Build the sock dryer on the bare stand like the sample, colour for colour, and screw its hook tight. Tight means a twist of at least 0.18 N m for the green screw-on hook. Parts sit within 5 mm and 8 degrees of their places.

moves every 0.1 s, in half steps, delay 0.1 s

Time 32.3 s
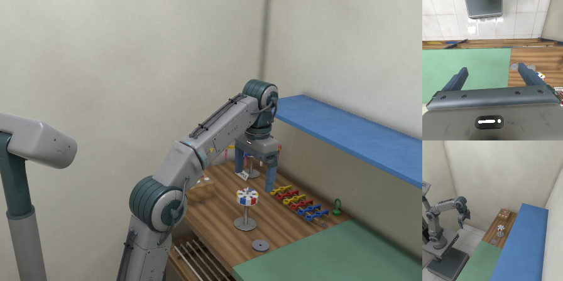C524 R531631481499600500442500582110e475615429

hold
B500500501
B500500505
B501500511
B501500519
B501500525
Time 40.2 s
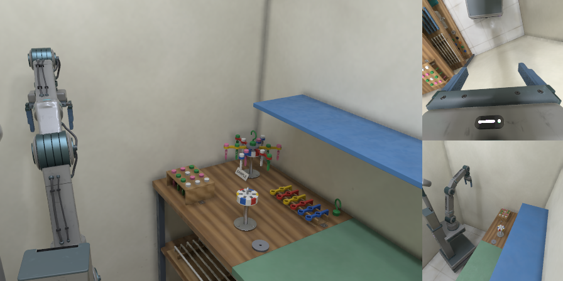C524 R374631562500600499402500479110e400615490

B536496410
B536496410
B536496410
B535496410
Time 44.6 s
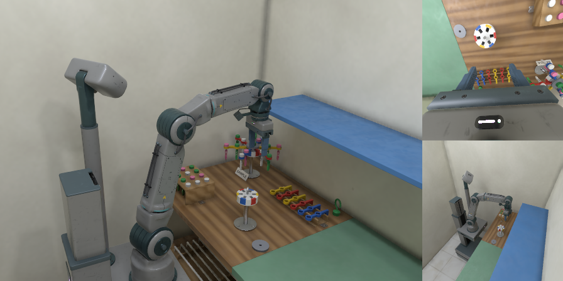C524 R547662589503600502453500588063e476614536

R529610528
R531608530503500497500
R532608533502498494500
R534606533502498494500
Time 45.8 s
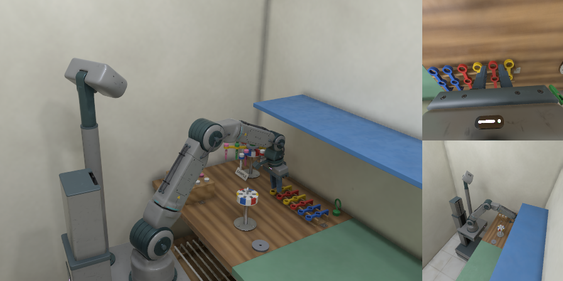C524 R575715617515598509449500586025e500632559

R554496590504498493500
R539508577
R527520550501500496500
R517524526
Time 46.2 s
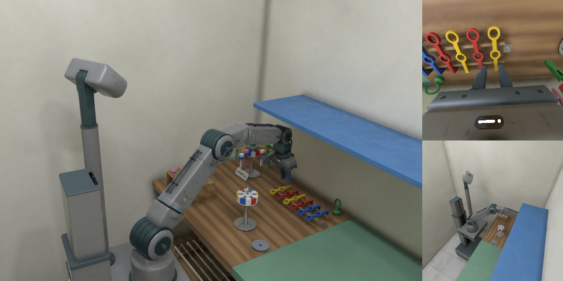C524 R587715634519597512448500585025e509646570

R508516509
hold
hold
hold
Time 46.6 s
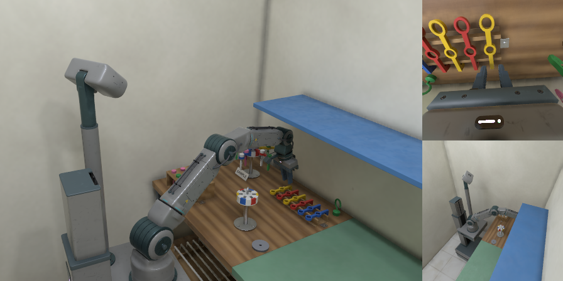C524 R589719638520597512448500586025e511650573

hold
R504506501
R508516502
R513530504502500501500
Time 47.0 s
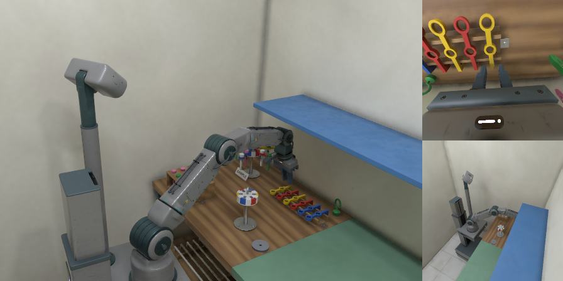C524 R590719638521597512448500586025e512650573

R515536505
R510534503
R504524501
hold
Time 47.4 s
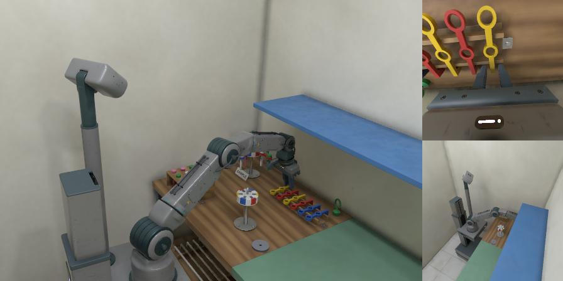C524 R592726639520597513448499586025e514654574

hold
hold
R500500500500500500475
hold
hold
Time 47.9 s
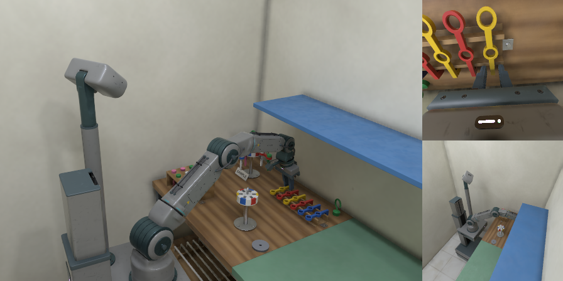C524 R592727639520597513448499586024e514654574

hold
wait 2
R500488500
R501474498
R495456496
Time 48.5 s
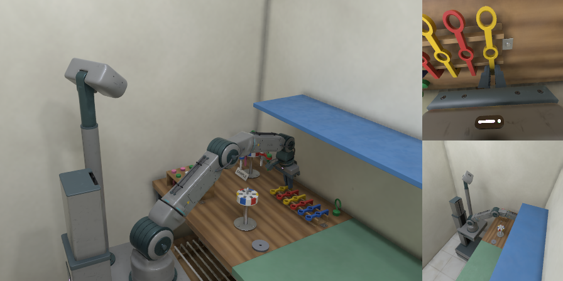C524 R592725639520597513448499586009e514654574

R488446492
R465452483
R440466469
R418474459
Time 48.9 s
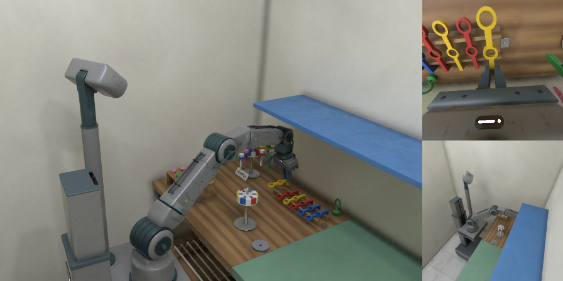C524 R587716636520597513448499586009e511649572

R409474454499500502500
R406474453
R403474454
R403472456499502502500
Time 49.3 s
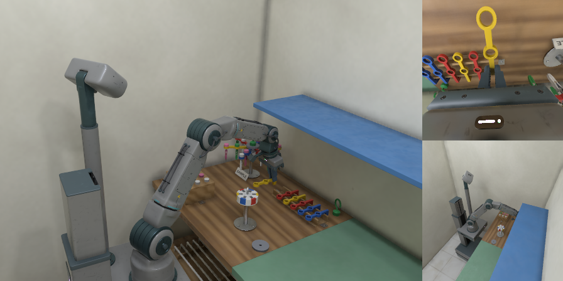C524 R569711627520597513448499586009e497632563

R402470458
R403468462499504502500
R402464466500504500500
R404460467498508499500
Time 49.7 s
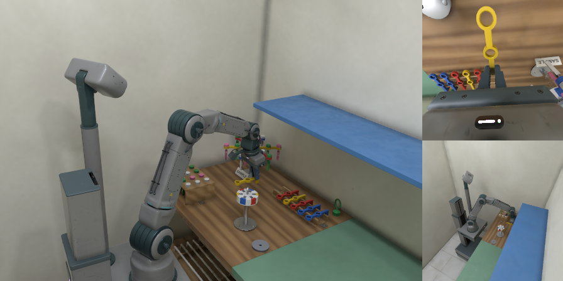C524 R549705619520597513450499587009e482620551

R409456462498512501500
R427454444499520502500
R448454424499526502500
R468458405499532502500
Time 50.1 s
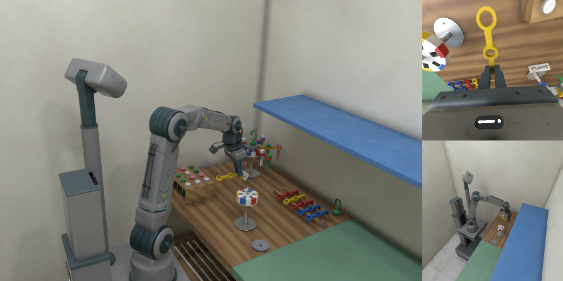C524 R532696610522597510459499591009e470614539

R485462397499536502500
R500468396500538500500
R508472398498536499500
R510486413498530499500
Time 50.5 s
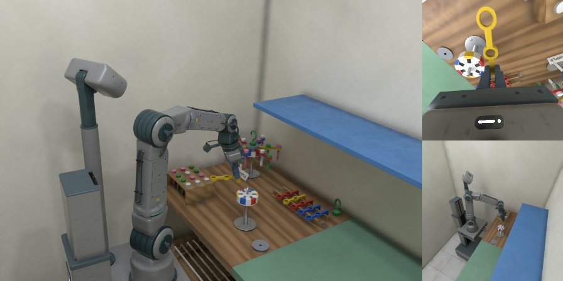C524 R529689589523597505483499599009e461611523

R510498434499524498500
R506514460499514498500
R503520482500506500500
R501516496
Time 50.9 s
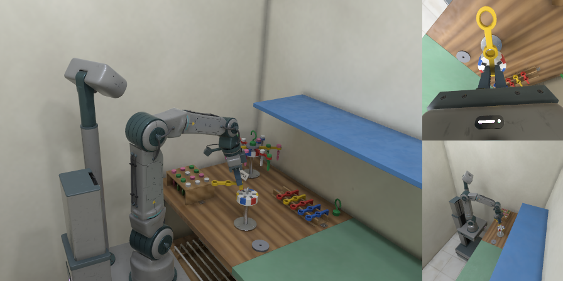C524 R530689577525597501497500600009e456611516

R502506501
hold
hold
R500502500
R500506500
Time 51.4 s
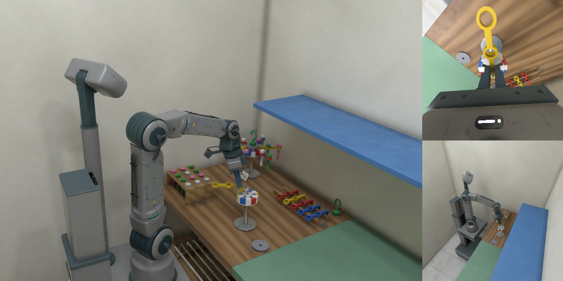C524 R531690577524597501497500600009e456611516

R500508500
R501510498
R501510498
R500510500
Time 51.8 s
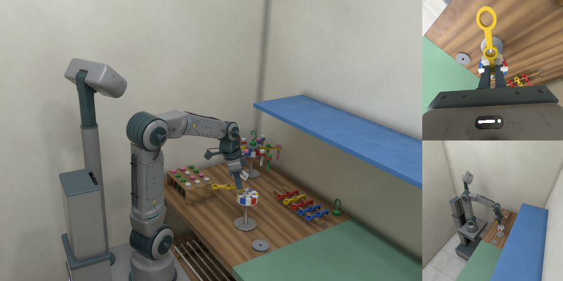C524 R531692577524597501497500600009e457611516

R500510500
R500510500
R500512500
R500512500
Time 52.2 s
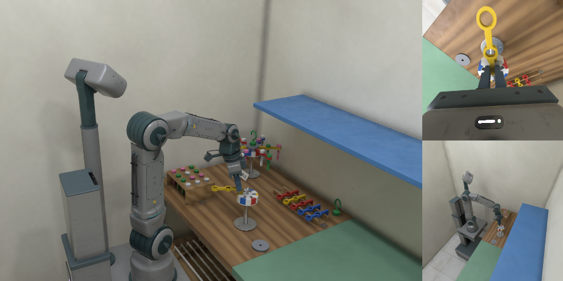C524 R531694577524597501497500600009e457611517

R500512500
R500510500
R500510500
R500510500
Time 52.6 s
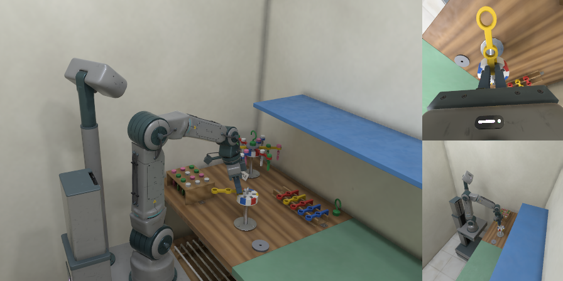C524 R531697577524597501497500600009e457611517

R500510500
R500508500
R500506500
hold
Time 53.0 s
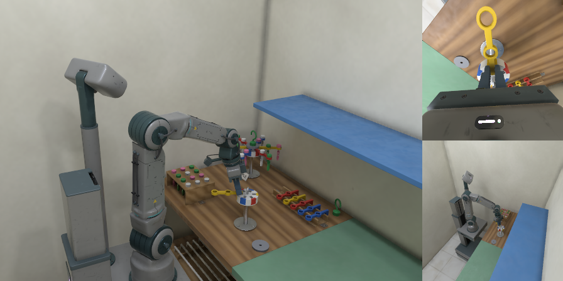C524 R531698577524597501497500600009e458611518

hold
R500500500
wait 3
R500500500500500500514
hold
hold
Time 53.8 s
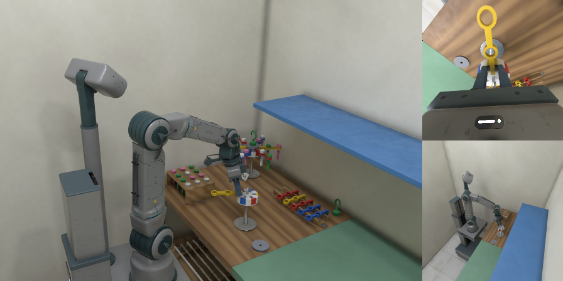C524 R531698577524597501497500600023e458611518

hold
R500496500
R500486500
R503470497
R514454489500496500500
R530448478498490499503
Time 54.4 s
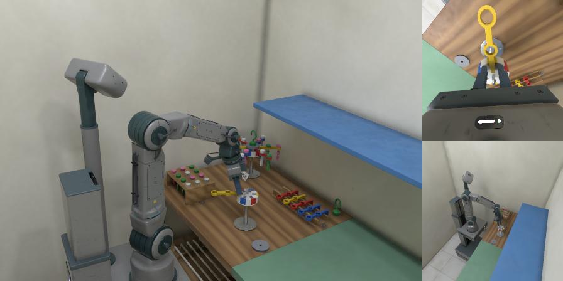C524 R531696577524597501497500600023e457611517

R555458462498482499500
R579476453499476502500
R596494458499472502500
R604510473500472500500
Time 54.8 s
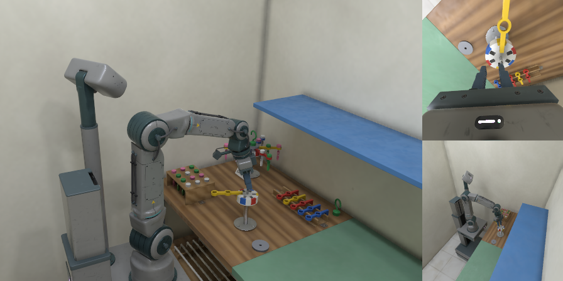C524 R541687571524597503486500599026e458611517

R604528494498472499500
R601542512500474500500
R593556530500478500500
R584562540501482498500
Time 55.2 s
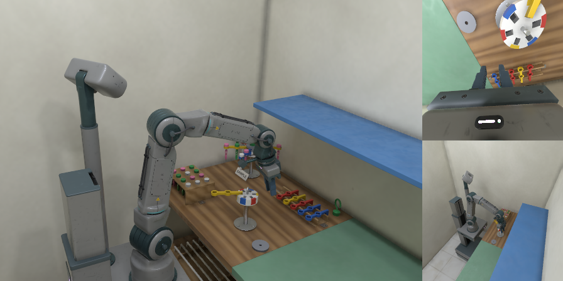C524 R562692568522597508467500595026e471612529

R577566548501484498500
R577564550501486498500
R581560550501486498500
R586554547501486498500
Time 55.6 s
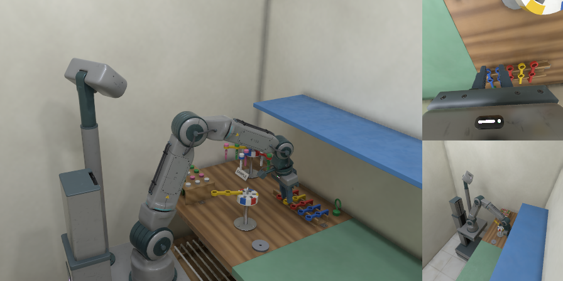C524 R578705577521597510457500590026e488619542

R593544545501488498500
R599530540501492498500
R603514533501494498500
R601504524501496498500
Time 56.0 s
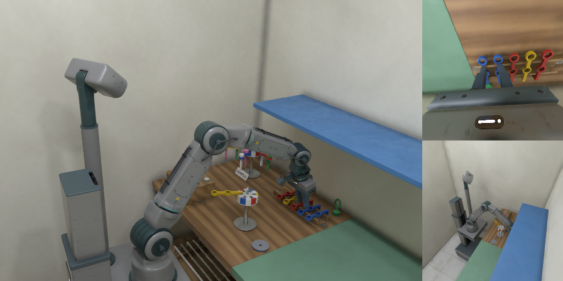C524 R597714586520597512449500586026e505631551

R591506517
R569512513
R541520510
R519520506
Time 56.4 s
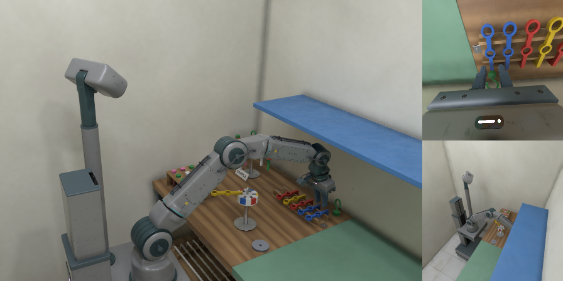C524 R615716589520597512448500585026e521645554

R507512504
hold
hold
hold
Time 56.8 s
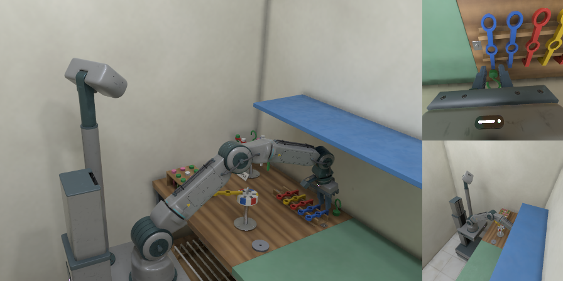C524 R618719590521597513448500585026e523648555

R504508501
R507516504
R510528507499500502500
R512536508
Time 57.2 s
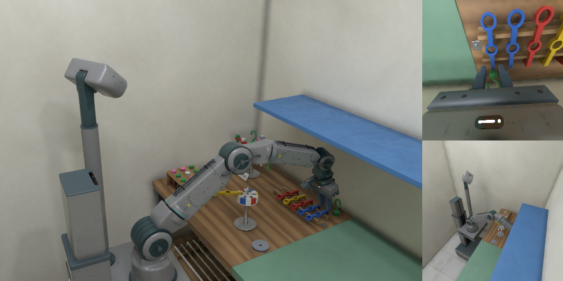C524 R619721591521597513448500585026e524649555

R509532505
R503524503
hold
R500504500
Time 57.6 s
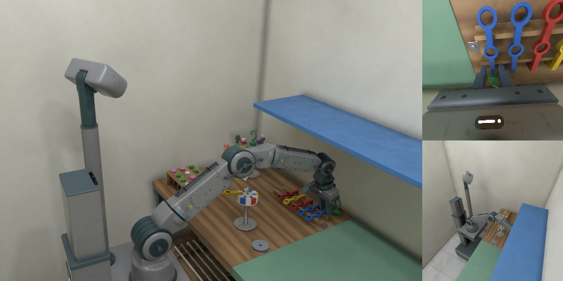C524 R620726592520597512448500585026e526653556

hold
R500500500500500500474
hold
hold
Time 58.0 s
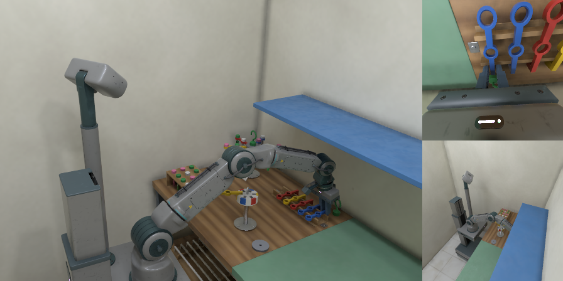C524 R620727592520597512448500585009e526653556

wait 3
R501488498
R499474498
R494454498
R485444495500498500500
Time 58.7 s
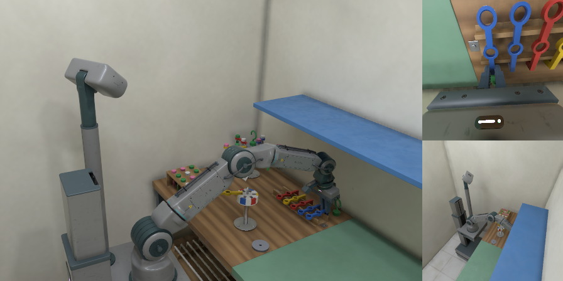C524 R620725592520597512448500585009e526653556

R462448487500494500500
R439462473500492500500
R424470454499490502500e431418471
R424472435499488502500e430422462
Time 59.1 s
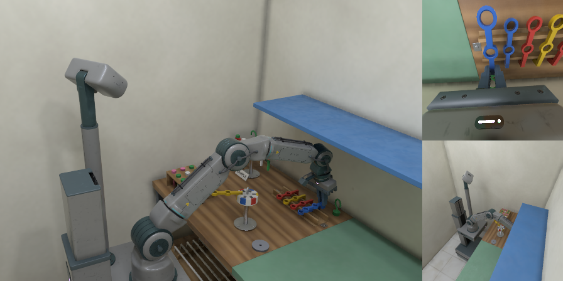C524 R613715589520597513445500584009e519643553

R435474418499488502500
R447476407499490502500
R457478399499490502500
R462478397500490500500
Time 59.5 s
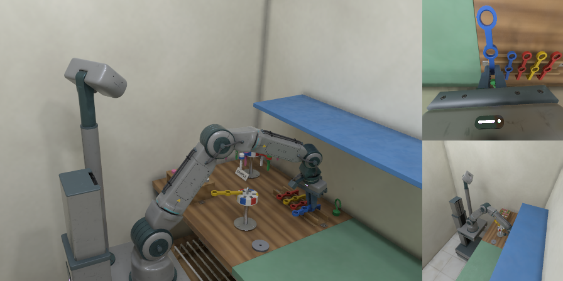C524 R600710574518597515439499579009e507629544

R459474400498490499500
R449472412498488501500
R429468437498484501500
R413464463499482502500
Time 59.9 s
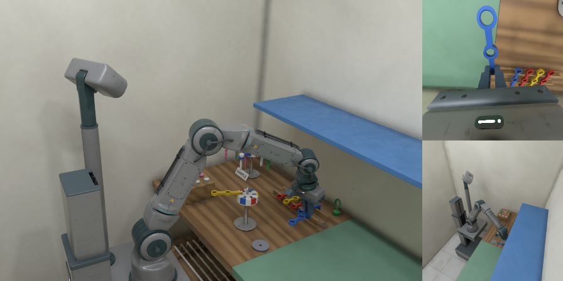C524 R591704554517597516433500574009e497621533

R400462493500482500500
R398464513500482500500
R399466530500482500500
R400468539499484502500
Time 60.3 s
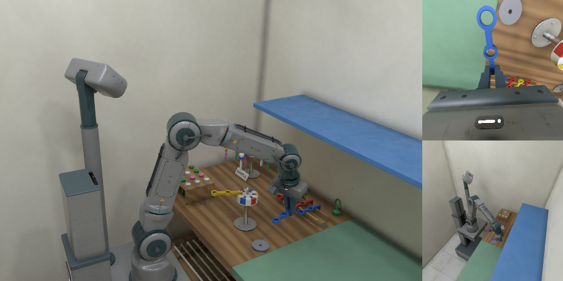C524 R572697551516597518424500565009e479614526

R403470546499484502500
R405470551501484502500
R409470552502484501500
R413474553502486501500
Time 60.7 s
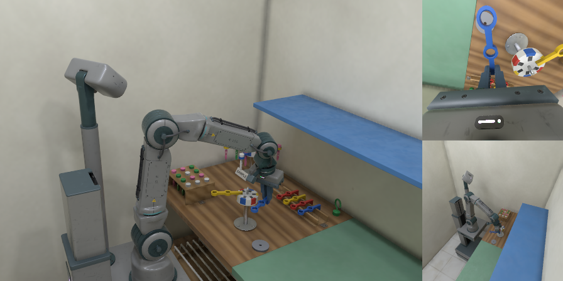C524 R552691560513597520417500556009e463611521

R425486546500488500500
R445500538500490500500
R468514522
R486520511
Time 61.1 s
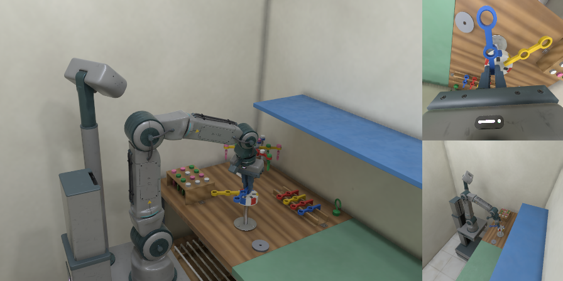C524 R537688569512597521412500548009e454611516

R497516503
hold
hold
hold
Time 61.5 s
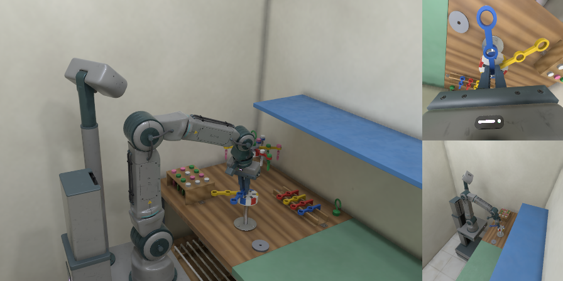C524 R535691571511597521412500548009e454611516

R501502498
R500506500
R500510500
R498512501
R498512499
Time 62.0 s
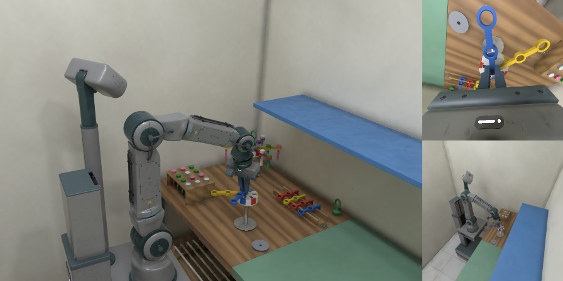C524 R535692571511597521412500548009e454611517

R500512500
R502512501
R500512500
R500510500
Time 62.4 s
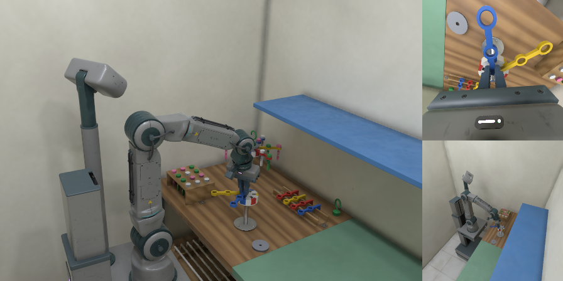C524 R535694571511597521412500548009e455611517

R500510500
R500512500
R500514500
R500512500
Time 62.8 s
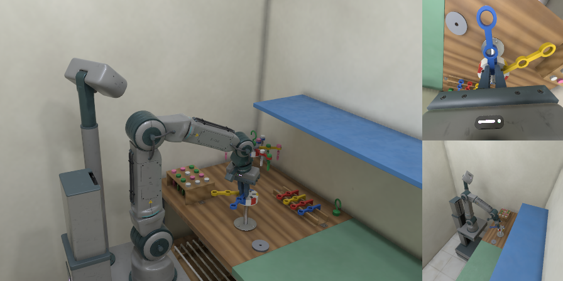C524 R535697571512597521412500548009e455611517

R500510500
R500506500
hold
hold
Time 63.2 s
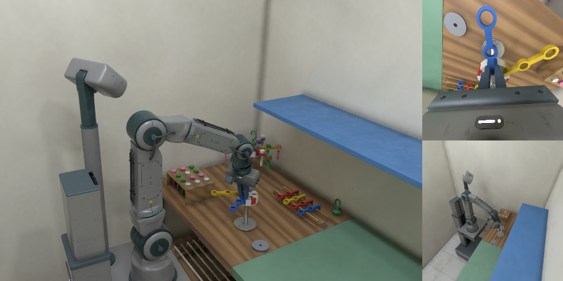C524 R535698571512597521412500548009e456611518

R500502500500500500514
hold
R500502500
hold
R500494500
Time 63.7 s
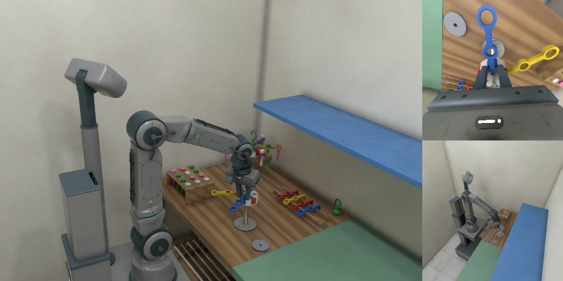C524 R535699571512597521412500548023e456611518

R500484500
R503464505500502500500
R506444514500506500500
R514436536499516502503
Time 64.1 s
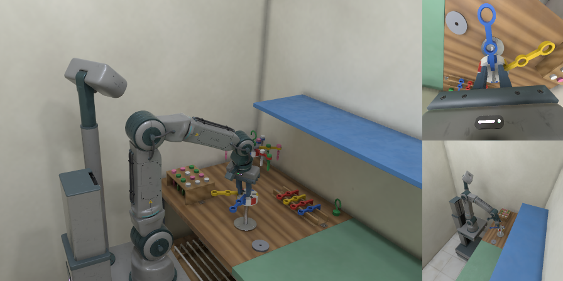C524 R535694571512597521413500549023e455611517

R525440562499526502500
R540456583500534500500
R548476592500536500500
R553504587500534500500
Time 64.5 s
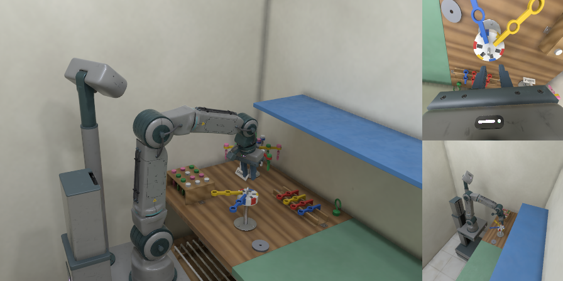C524 R541683584515597518423500564026e460611521

R555536579500528500500
R556564565502522499500
R550582549502514499500
R549592538501510498500
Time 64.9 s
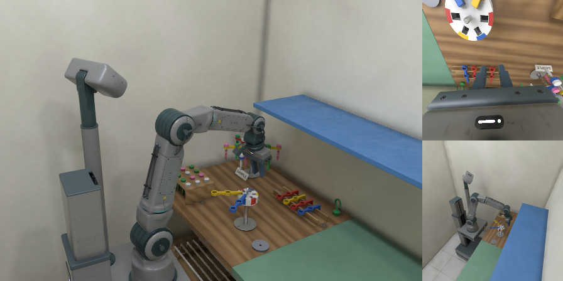C524 R552691599518597515437500577026e475614533

R552592535501508498500
R561584539501506498500
R568570544500506500500
R577552550500506500500
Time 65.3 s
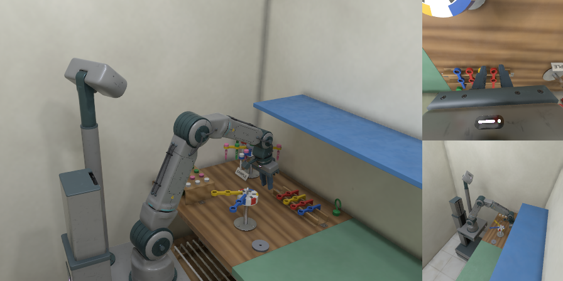C524 R563709607519597514441500580026e488620544

R586534555502508499500
R589516558502508499500
R590500561501508498500
R583496556501506498500
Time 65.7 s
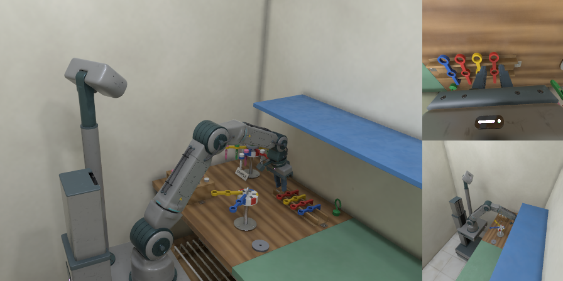C524 R581715618519597513445500584026e502631555

R571504549501504498500
R552514535
R531522522
R514518508
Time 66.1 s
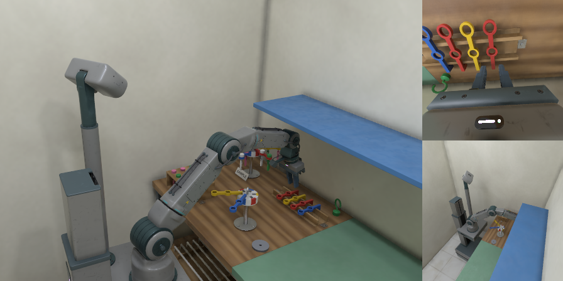C524 R594717627520597512447500585026e514645564

hold
R500502500
R498500499500502500500
hold
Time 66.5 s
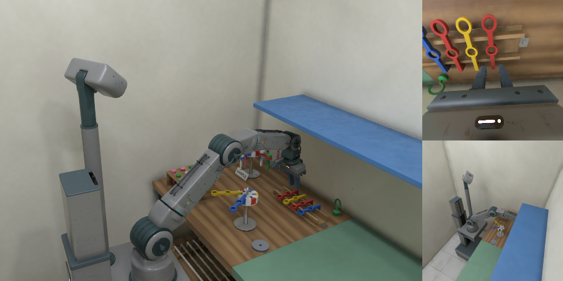C524 R595719628521597513447500585026e515647566

hold
R503506503
R508514507
R512528508
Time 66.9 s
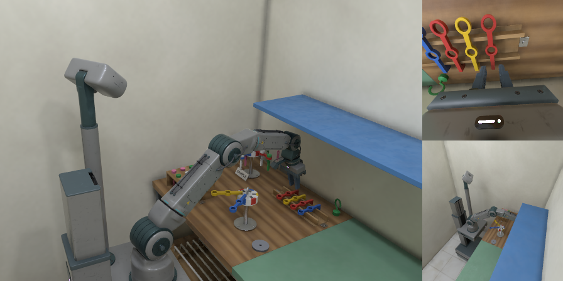C524 R595720628521597512448500585026e515648566

R512536508
R509534505
R506522502
R500510500
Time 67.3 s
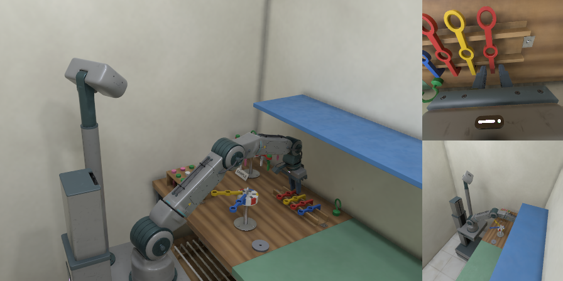C524 R597726630520597512448500585026e518652568

hold
R500500500
hold
R500500500499500502474
